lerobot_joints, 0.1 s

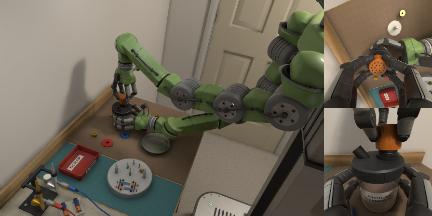R joints -36 -1 40 45 82 44 -10, 679 45 51, 99 -4 -12, -4 -100 0, 73, tips 18 -44 146, 18 45 147, -18 46 146, -18 -45 146. L joints -16 65 -3 50 121 147 117, 671 27 138, 0 0 -100, -94 35 0, 15, tips 20 15 145, 18 -16 145, -18 -16 145, -18 17 145. Torso joints 645. Base. Camera 264 901 828, 20 -77 -60, -93 -34 12
{"right_j1.pos": -36.0, "right_j2.pos": -1.3, "right_j3.pos": 40.2, "right_j4.pos": 44.8, "right_j5.pos": 81.6, "right_j6.pos": 44.0, "right_j7.pos": -10.1, "right_grip.pos": 58, "right_thumb_x.pos": 18.5, "right_thumb_y.pos": -44.0, "right_thumb_z.pos": 146.3, "right_index_x.pos": 18.4, "right_index_y.pos": 45.2, "right_index_z.pos": 146.6, "right_middle_x.pos": -18.4, "right_middle_y.pos": 46.1, "right_middle_z.pos": 146.4, "right_ring_x.pos": -18.4, "right_ring_y.pos": -44.7, "right_ring_z.pos": 146.4, "left_j1.pos": -16.1, "left_j2.pos": 64.7, "left_j3.pos": -3.0, "left_j4.pos": 50.5, "left_j5.pos": 120.8, "left_j6.pos": 146.9, "left_j7.pos": 116.5, "left_grip.pos": 12, "left_thumb_x.pos": 19.7, "left_thumb_y.pos": 14.8, "left_thumb_z.pos": 144.6, "left_index_x.pos": 18.4, "left_index_y.pos": -15.9, "left_index_z.pos": 145.1, "left_middle_x.pos": -18.4, "left_middle_y.pos": -16.2, "left_middle_z.pos": 145.2, "left_ring_x.pos": -18.4, "left_ring_y.pos": 16.6, "left_ring_z.pos": 145.2, "t1.pos": 644.6, "forward.pos": 0.0, "left.pos": 0.0, "turn_left.pos": 0.0}

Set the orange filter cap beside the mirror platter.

{"right_j1.pos": -36.0, "right_j2.pos": -1.3, "right_j3.pos": 40.2, "right_j4.pos": 44.8, "right_j5.pos": 81.7, "right_j6.pos": 44.0, "right_j7.pos": -10.1, "right_grip.pos": 46, "right_thumb_x.pos": 18.4, "right_thumb_y.pos": -13.1, "right_thumb_z.pos": 139.7, "right_index_x.pos": 18.4, "right_index_y.pos": -0.8, "right_index_z.pos": 133.7, "right_middle_x.pos": -18.4, "right_middle_y.pos": 0.3, "right_middle_z.pos": 134.5, "right_ring_x.pos": -18.4, "right_ring_y.pos": 1.5, "right_ring_z.pos": 133.4, "left_j1.pos": -16.2, "left_j2.pos": 64.6, "left_j3.pos": -2.7, "left_j4.pos": 50.5, "left_j5.pos": 120.3, "left_j6.pos": 147.5, "left_j7.pos": 115.9, "left_grip.pos": 0, "left_thumb_x.pos": 17.7, "left_thumb_y.pos": -8.2, "left_thumb_z.pos": 132.6, "left_index_x.pos": 19.4, "left_index_y.pos": 21.1, "left_index_z.pos": 123.1, "left_middle_x.pos": -17.4, "left_middle_y.pos": 20.8, "left_middle_z.pos": 123.2, "left_ring_x.pos": -17.4, "left_ring_y.pos": -21.4, "left_ring_z.pos": 123.2, "t1.pos": 644.5, "forward.pos": 0.0, "left.pos": 0.1, "turn_left.pos": 0.0}
